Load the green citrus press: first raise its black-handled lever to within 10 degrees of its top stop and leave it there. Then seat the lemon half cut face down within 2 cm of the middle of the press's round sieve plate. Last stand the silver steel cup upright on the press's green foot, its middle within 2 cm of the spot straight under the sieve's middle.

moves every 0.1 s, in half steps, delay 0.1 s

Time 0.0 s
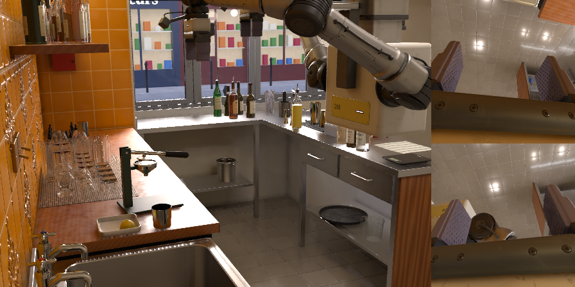C513 R532500692500600500467500594094e584473752 L487516595500600500468500595094e559485559

hold
B500500503
B500500511
B500500522
B500500534
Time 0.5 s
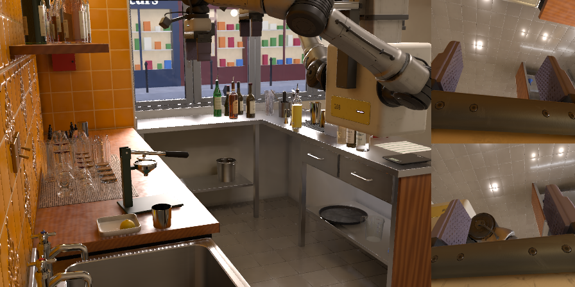C513 R530500689500600500464500593094e581473751 L488516591500600500465500594094e561485557

B500500545
B500500555
B500500562
B500500569
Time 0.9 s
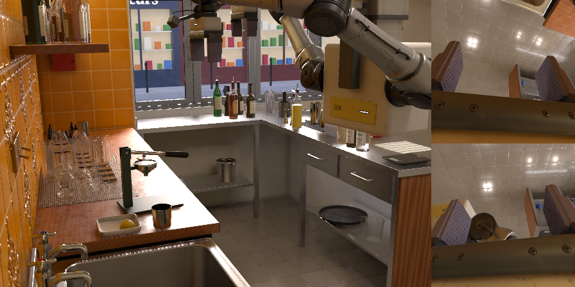C513 R523500674500600500450500587094e563473742 L496516570500600500451500587094e573485548

B500500575
B500500580
B500500582
B500500582
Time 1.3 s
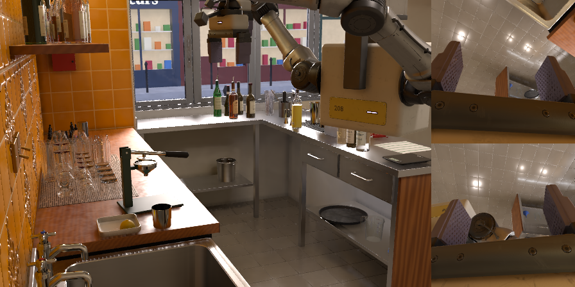C513 R516500650500600500432500573094e540473725 L513516542500600500433500574094e593485538

B500500581
B500500578
B500500573
B500500567
